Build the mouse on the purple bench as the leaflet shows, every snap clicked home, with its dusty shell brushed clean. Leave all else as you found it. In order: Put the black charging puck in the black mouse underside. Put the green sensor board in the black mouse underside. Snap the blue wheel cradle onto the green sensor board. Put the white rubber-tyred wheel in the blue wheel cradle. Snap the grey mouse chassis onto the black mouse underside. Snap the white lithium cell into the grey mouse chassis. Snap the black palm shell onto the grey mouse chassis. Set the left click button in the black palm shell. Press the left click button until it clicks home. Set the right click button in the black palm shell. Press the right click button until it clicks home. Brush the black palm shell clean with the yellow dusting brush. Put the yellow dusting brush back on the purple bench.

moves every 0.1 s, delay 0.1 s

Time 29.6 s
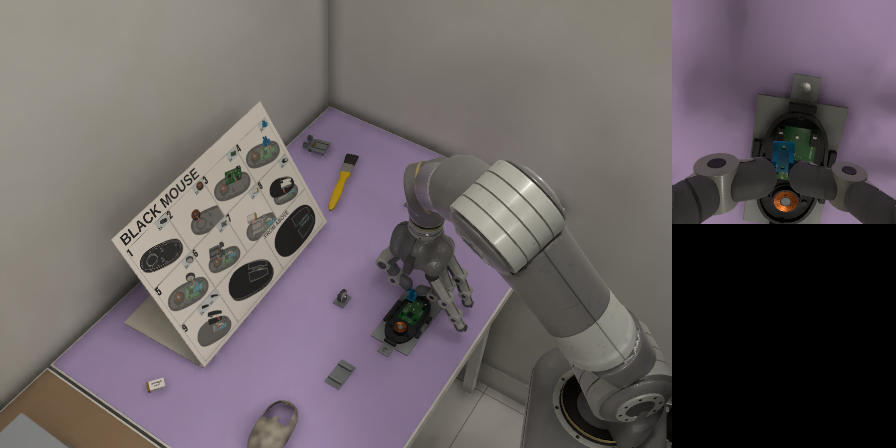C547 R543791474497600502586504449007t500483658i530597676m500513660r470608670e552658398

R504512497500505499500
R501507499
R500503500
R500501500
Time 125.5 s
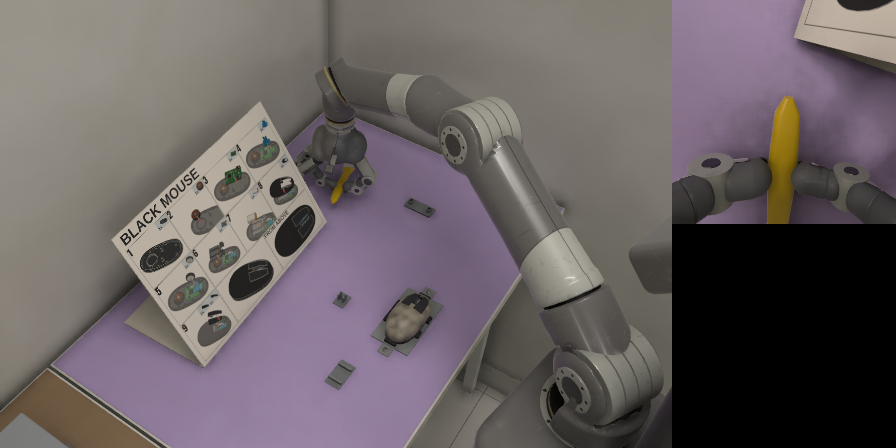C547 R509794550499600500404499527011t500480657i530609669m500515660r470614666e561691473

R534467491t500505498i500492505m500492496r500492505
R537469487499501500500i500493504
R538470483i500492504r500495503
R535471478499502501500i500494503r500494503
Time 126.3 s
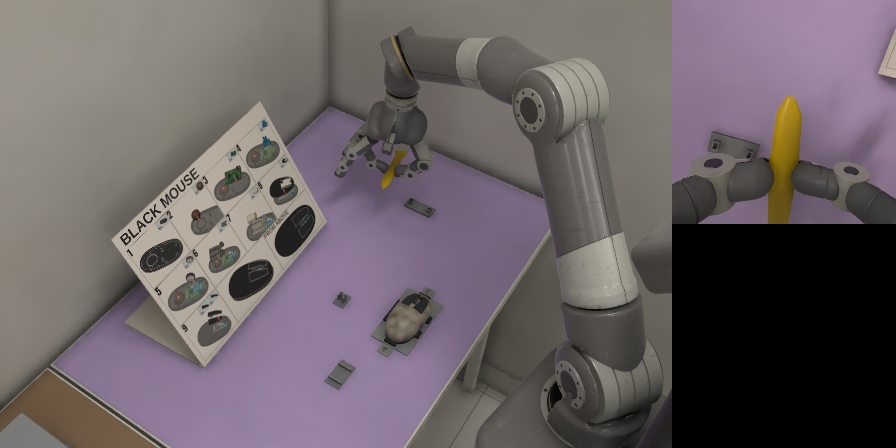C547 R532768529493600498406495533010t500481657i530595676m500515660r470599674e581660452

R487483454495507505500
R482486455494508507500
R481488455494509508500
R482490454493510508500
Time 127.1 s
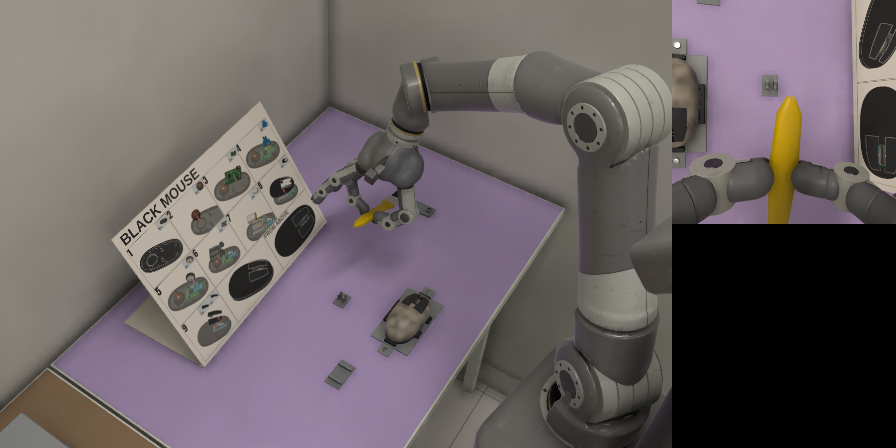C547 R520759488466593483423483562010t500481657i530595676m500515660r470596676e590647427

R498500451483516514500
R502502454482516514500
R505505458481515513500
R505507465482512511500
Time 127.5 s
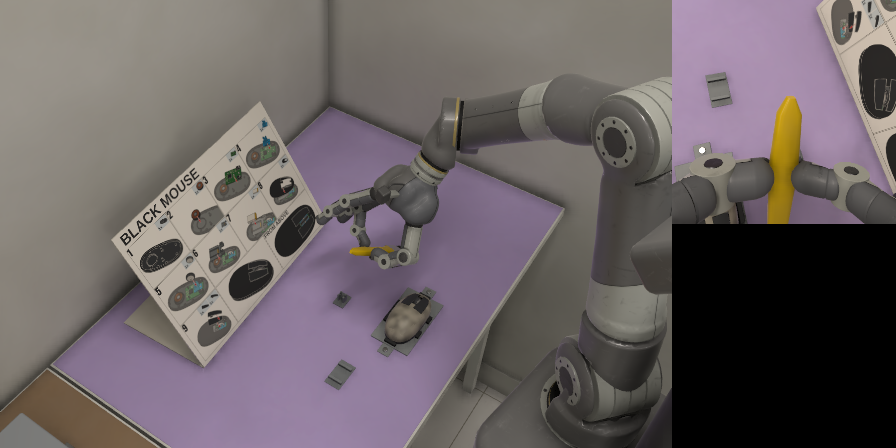C547 R520759467444578472444489582010t500481657i530595676m500515660r470596676e595644418

R504508473485509509500
R504509481489507507500
R503509487492505505500
R501506493495502502500
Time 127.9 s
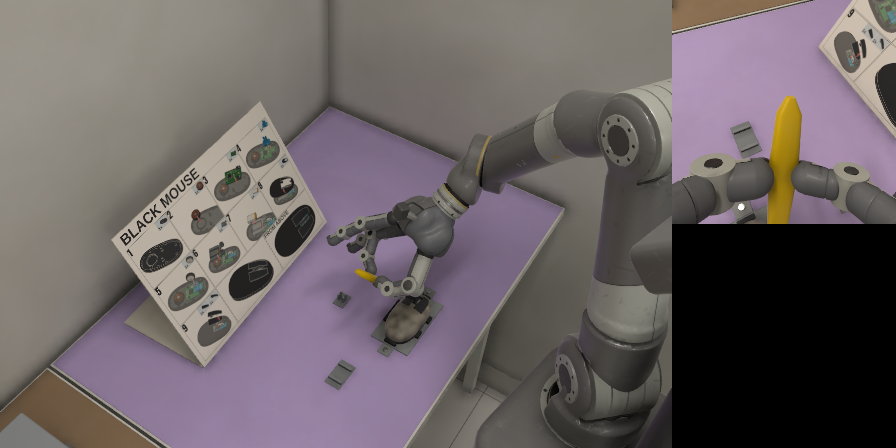C547 R521763457432565467455499589010t500481657i530595676m500515660r470595676e596644420

R500504498
R500502499
hold
hold
R503507503508507503500
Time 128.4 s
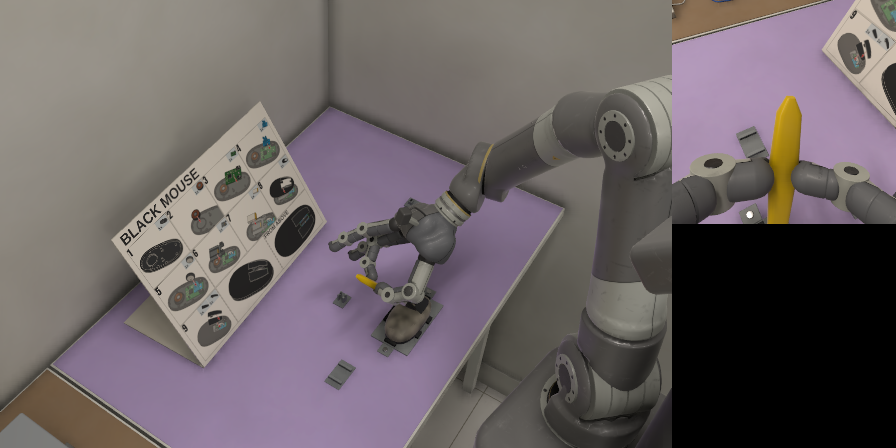C547 R521764457432565466455500589010t500481657i530595676m500515660r470595676e596644421

R507513505515514506500
R508512503513512505500
R504508502
R496504500
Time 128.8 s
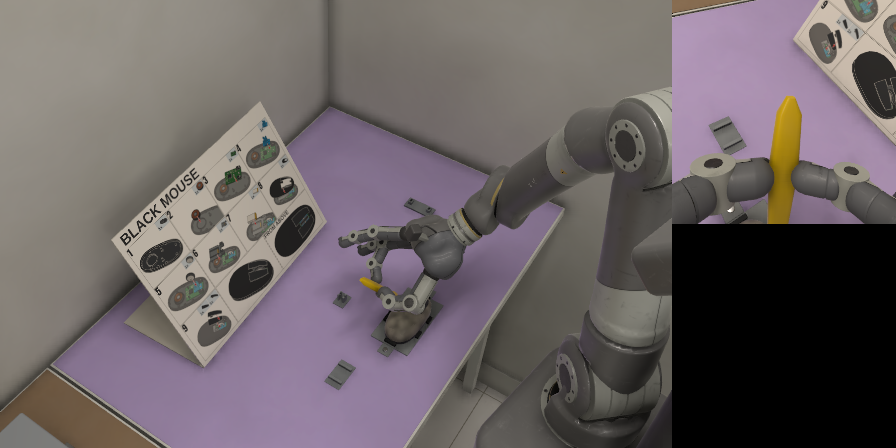C547 R523769459424564487469483593010t500481657i530595676m500515660r470595676e597643416

R490501495
R486499492
R484500491
R484503492
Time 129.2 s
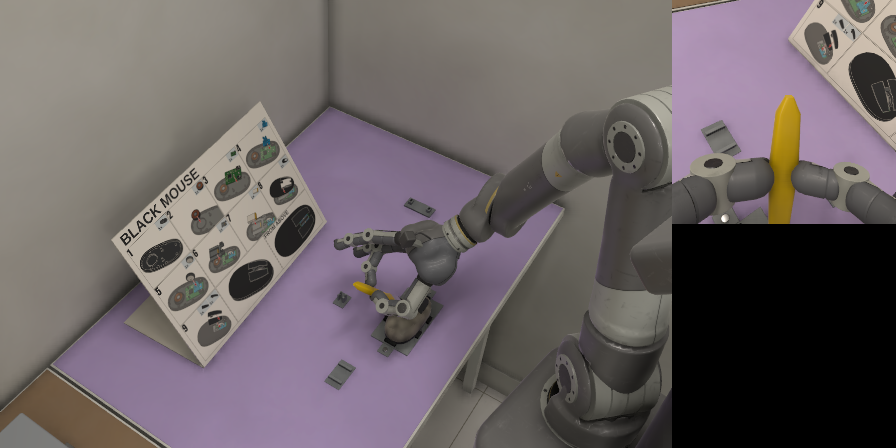C547 R518769456425564486469483593010t500481657i530595676m500515660r470595676e596643415

R486504493
R496499497
R510492502
R522493508t500503499m500491495r500499501
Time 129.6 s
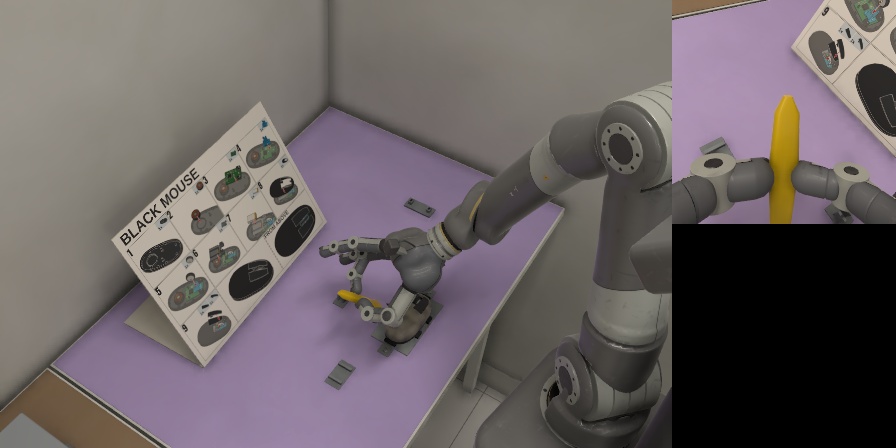C547 R516768455425564487469483593010t500481657i530595676m500515660r470595676e596643414

R526499511
R519504509
R507505503
R496503498
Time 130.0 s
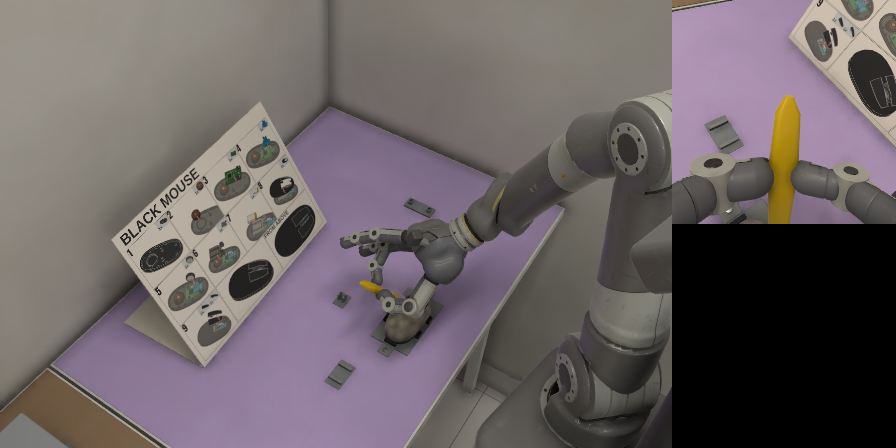C547 R524769458424564487469483593010t500481657i530595676m500515660r470595677e597643416

R493501497
hold
hold
R504497502498501502500
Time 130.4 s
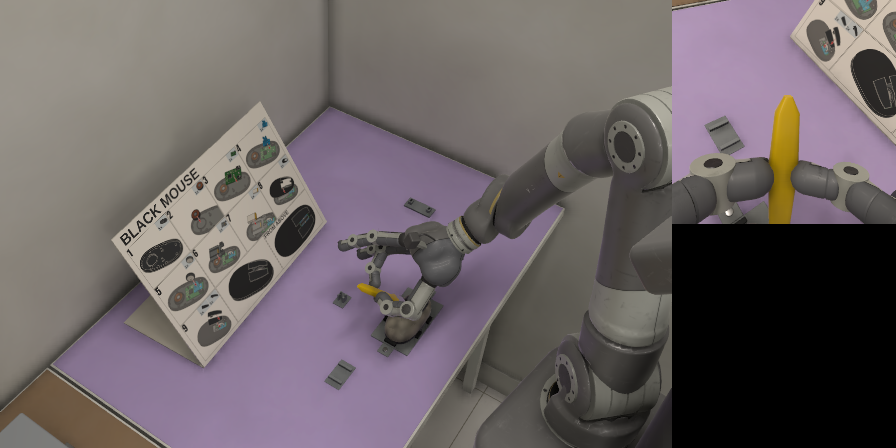C547 R522769457425564487469483593010t500481657i530595676m500515660r470595677e597643416

R506496503496501503500
R505499503
R500503501499500501500
R494502497
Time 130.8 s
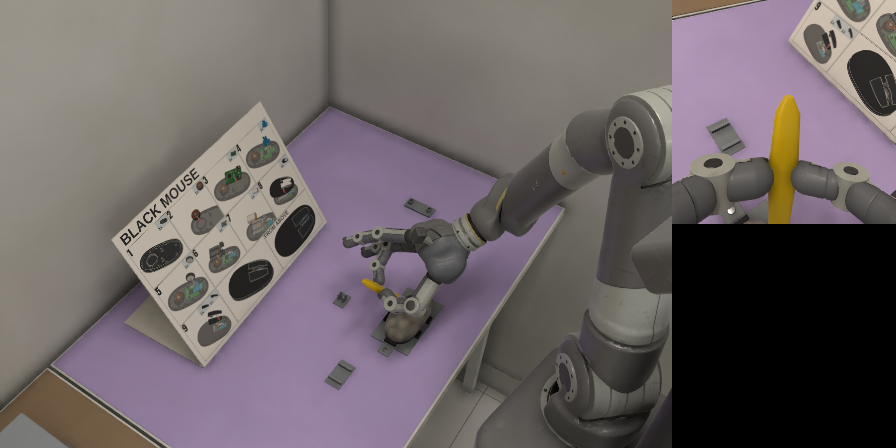C547 R524769458423562485470485594010t500481657i530595676m500515660r470595677e597644418

R494500497
hold
R500500500
hold
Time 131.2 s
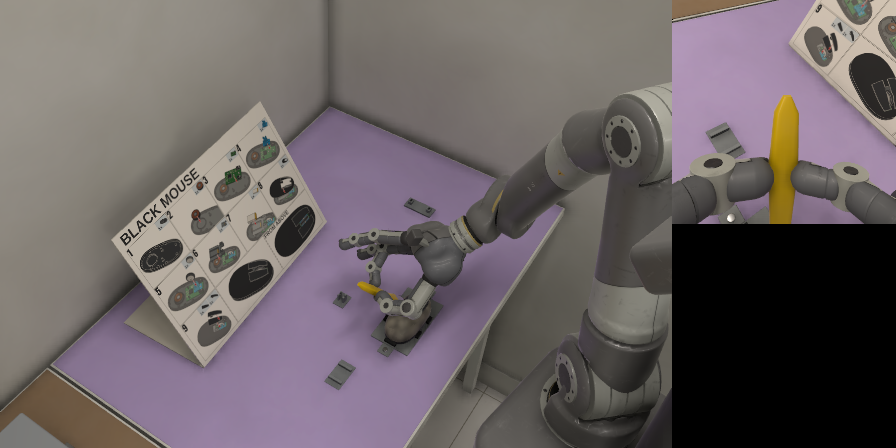C547 R522769457423561485470485594010t500481657i530595676m500515660r470595677e597644418

hold
R503498501499499501500
R506497501497498501500
R505500501
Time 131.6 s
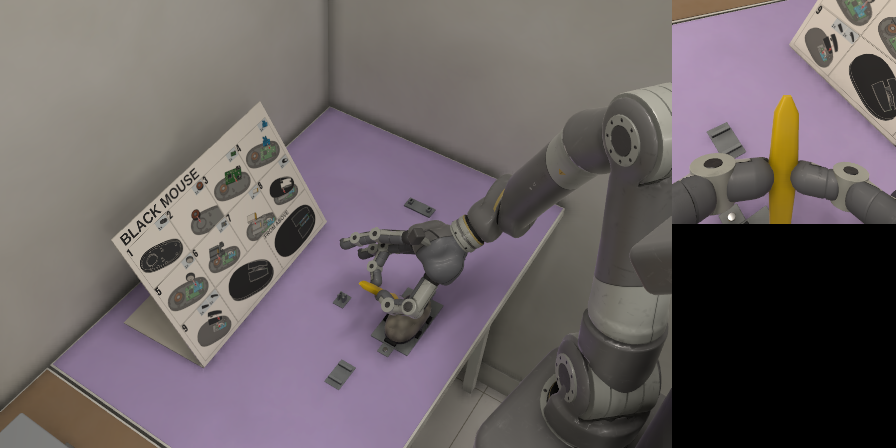C547 R523768458422561483469487594010t500481657i530595676m500515660r470595677e597644419

R501503500
R493502496
R487500493
R485500492
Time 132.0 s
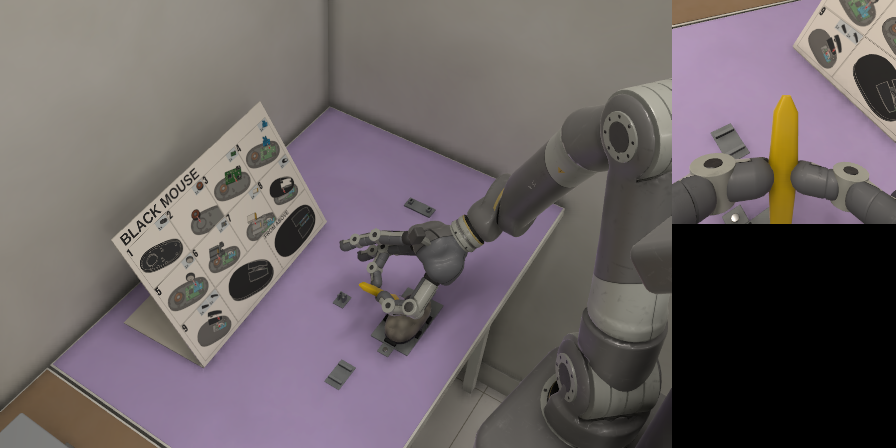C547 R521769456422560482468488594010t500481657i530595676m500515660r470595677e596644420

R485501492
R485503493
R487504494
R500497498
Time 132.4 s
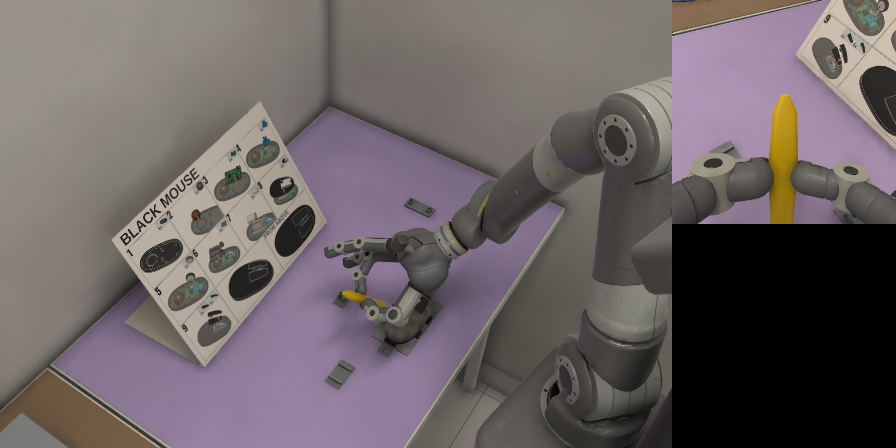C547 R514770453422561482468488594010t500481657i530595676m500515660r470595677e594644420

R515490503
R525493507
R525501509
R516505507
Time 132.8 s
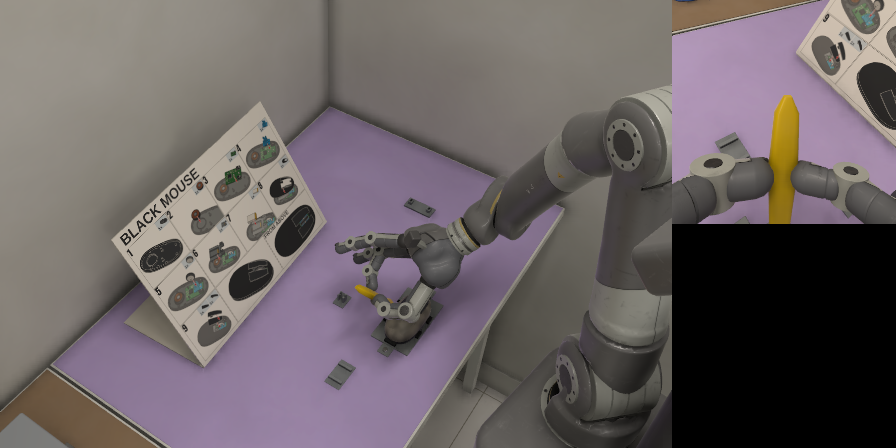C547 R523768456422560482469487594010t500481657i530595676m500515660r470594677e597644417

R504505502
R494502498
R487500495
R484499493
